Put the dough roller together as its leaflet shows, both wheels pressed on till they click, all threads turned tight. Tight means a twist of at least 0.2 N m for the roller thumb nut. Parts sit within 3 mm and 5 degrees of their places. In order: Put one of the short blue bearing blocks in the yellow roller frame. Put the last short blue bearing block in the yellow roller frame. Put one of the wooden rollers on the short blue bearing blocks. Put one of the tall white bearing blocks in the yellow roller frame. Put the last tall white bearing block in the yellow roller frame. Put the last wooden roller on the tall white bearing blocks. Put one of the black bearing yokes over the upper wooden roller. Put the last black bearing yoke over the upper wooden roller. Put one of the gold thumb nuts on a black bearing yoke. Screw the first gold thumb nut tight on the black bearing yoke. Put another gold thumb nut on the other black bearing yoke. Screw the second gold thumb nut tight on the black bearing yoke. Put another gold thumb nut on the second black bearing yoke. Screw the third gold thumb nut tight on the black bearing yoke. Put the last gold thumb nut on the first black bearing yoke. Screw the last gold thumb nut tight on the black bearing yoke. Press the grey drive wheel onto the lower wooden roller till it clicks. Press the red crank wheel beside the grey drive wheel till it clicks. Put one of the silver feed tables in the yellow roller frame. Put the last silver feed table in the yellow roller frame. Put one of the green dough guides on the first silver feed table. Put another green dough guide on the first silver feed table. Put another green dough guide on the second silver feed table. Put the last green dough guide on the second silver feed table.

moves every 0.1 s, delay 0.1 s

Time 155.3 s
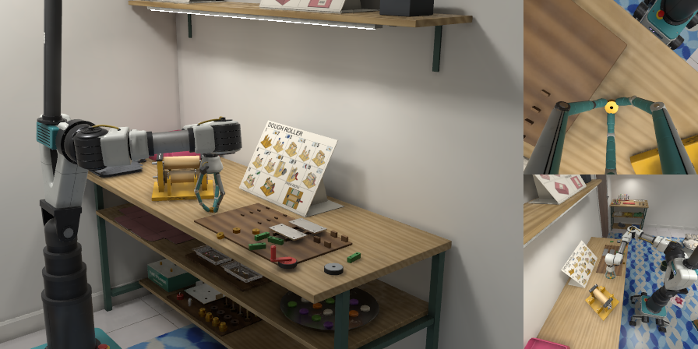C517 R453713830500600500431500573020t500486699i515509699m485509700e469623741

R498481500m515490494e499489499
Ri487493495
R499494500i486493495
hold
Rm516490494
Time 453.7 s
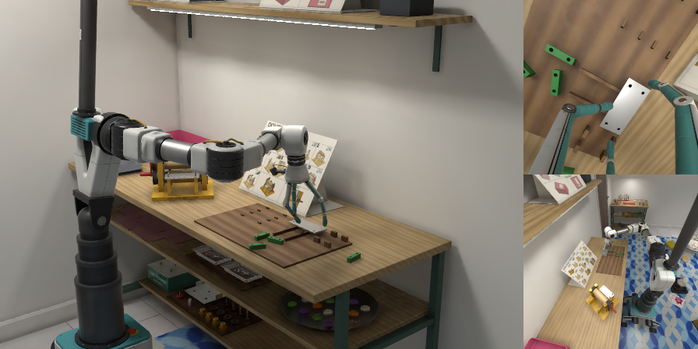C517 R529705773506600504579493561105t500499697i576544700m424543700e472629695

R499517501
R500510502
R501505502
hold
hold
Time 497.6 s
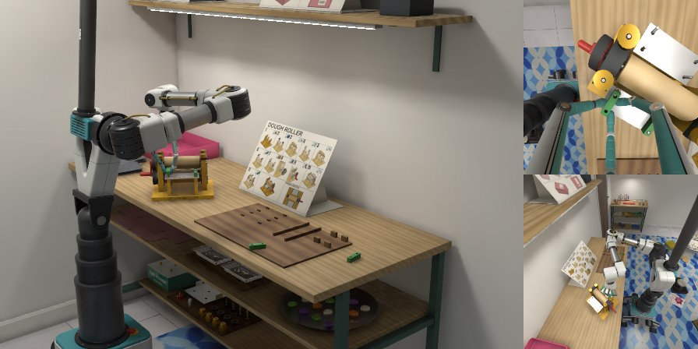C517 R409688867499600500599501511018t500486701i513508699m486508699e475609803

R499507501
R499504500
hold
hold
Rt500497499i500499501m500500501
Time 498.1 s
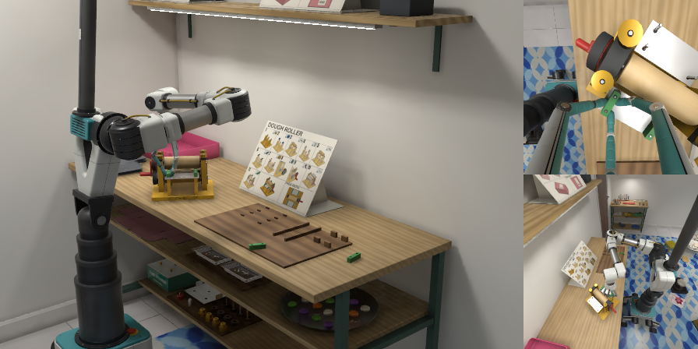C517 R409690867499600500599501511017t500486701i513508699m486508699e475611803

hold
Rt500497499m501500501
Rt500497499m501499501
Rt500496500i501498500m501499500
Rt500493500i501497499
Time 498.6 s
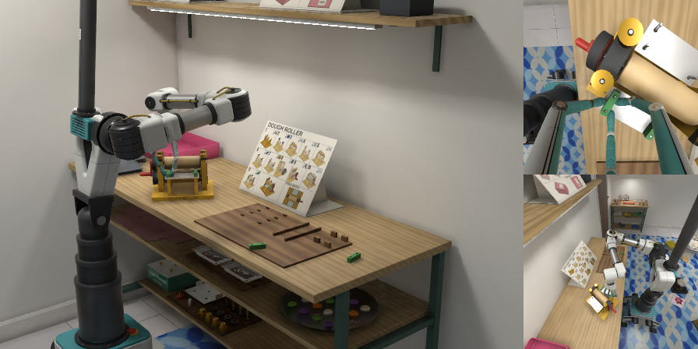C517 R409690867499600500599501511021t500481699i513508700m487508701e475611803

Rt500492501m500499498
Rm498500499
Ri500498499m497500499
Ri500499499
Ri499499499m501500500
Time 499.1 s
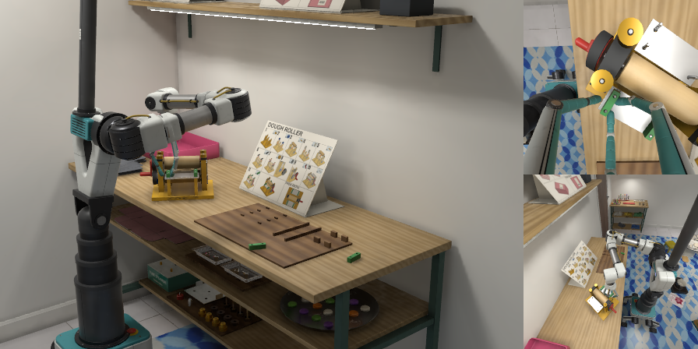C517 R409690867499600500599501511027t500472700i514507699m485508699e475611803

hold
Ri499499500
Ri499499501
Ri498498501
R500500501
R501500501i498497500
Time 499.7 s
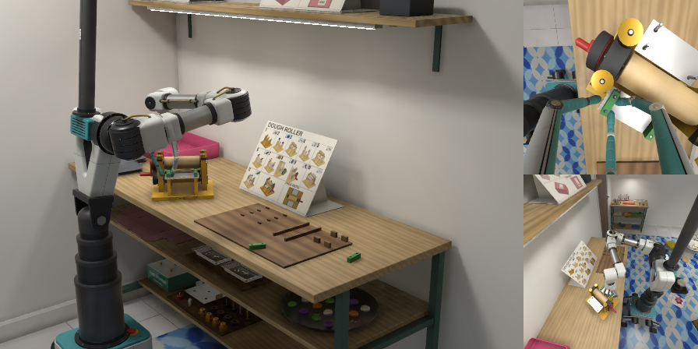C517 R409690867499600500599501511027t500472700i513508700m486508699e475611803

R501499501i499497499
R501497500i501498499
R500491500i502500498
R499486500i503502499
R499483499i502502500
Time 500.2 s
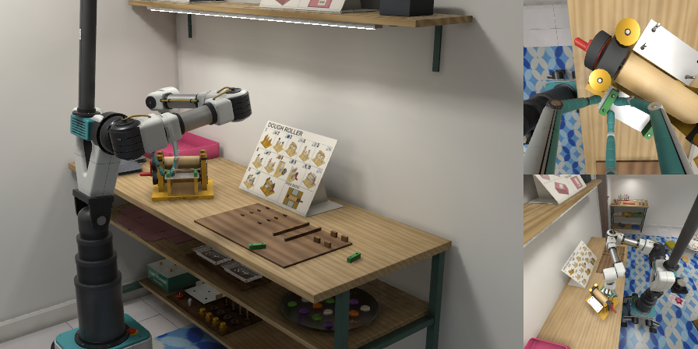C517 R410689867498600500599502511025t500472700i513506699m486508699e475611802

R502483498500501500500t500501500i500502501
R511486491499503500500t500502500
R523491482499506500500e514494472
R539498471500509500500t500502499e522497454
R552503461500512500500
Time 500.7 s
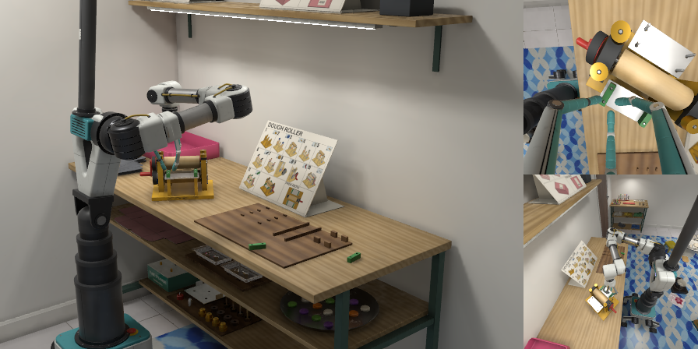C517 R413684865498600500600502508026t500474700i514508699m487508699e477608799

R561506454500515500500
R565508451500518499500
R566509450499520499500
R566509450499522499500
R566509450499523499500
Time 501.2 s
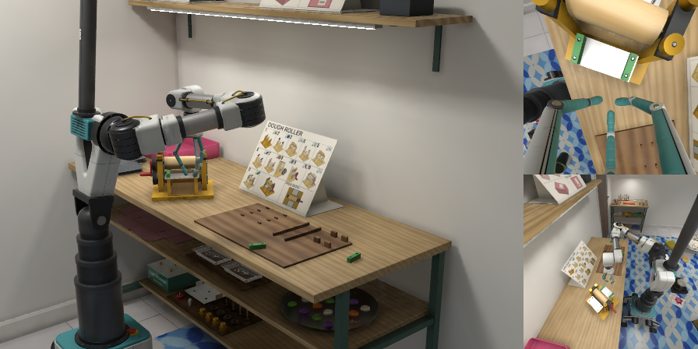C517 R436686848498600501599502488025t500475699i514508699m487508699e487610771

R566509449499524499500e503510420
R565509448499525499500
R563508446499526499500
R559509442500527499500
R556509437500527499500
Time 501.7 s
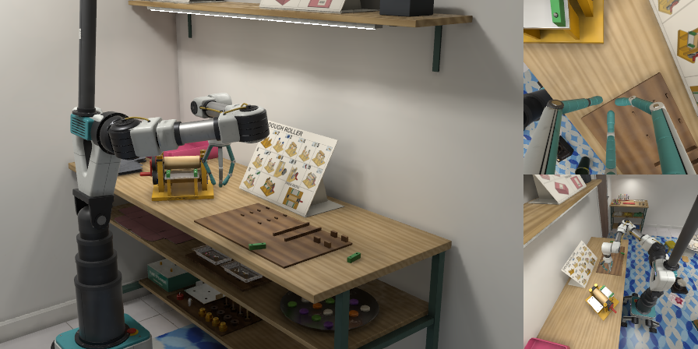C517 R463689828499600500590501456025t500475699i514508699m487508699e489614740

R550509433500527499500
R544509429499526499500
R536509425499526499500
R530509422499526499500
R523508419499525499500
